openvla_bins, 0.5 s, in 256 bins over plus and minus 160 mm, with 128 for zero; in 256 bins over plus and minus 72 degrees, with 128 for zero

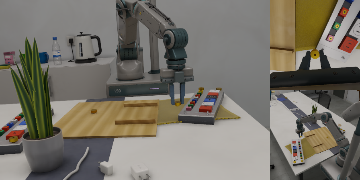R 155 39 1028, 6 97 22, 99 -8 8, 24. Base. Camera 355, -7 -97 -22

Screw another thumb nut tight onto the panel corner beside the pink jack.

144 130 127 127 117 125 0 128 128 128
